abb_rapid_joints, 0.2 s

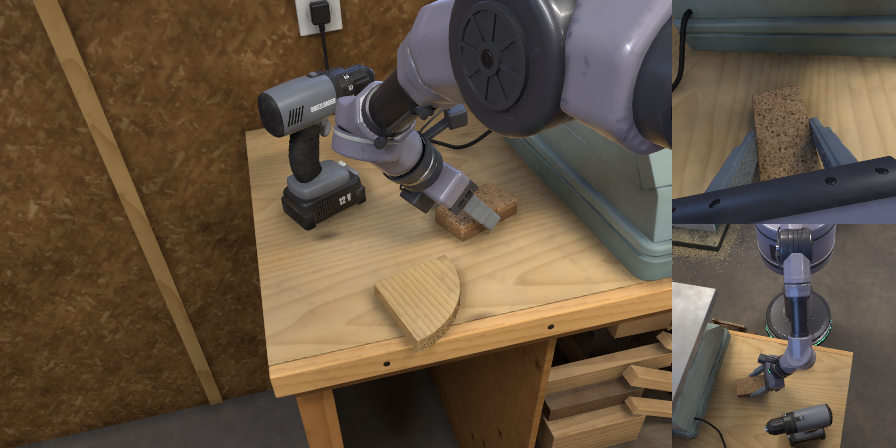R joints -14 86 44 -69 67 96, 686 -9 21, 24 -61 -76, -93 -36 0, 61. Torso joints 280. Camera 79 255 508, 79 -8 -60, -18 -98 -11
MoveAbsJ [-14.1,85.7,43.7,-68.7,66.9,95.5], vmax, fine, tool0;
g_MoveTo 61.3;
Set_torso [280.4];

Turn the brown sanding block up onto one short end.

MoveAbsJ [-14.1,83.0,46.8,-67.6,65.8,95.9], vmax, fine, tool0;
g_MoveTo 51.7;
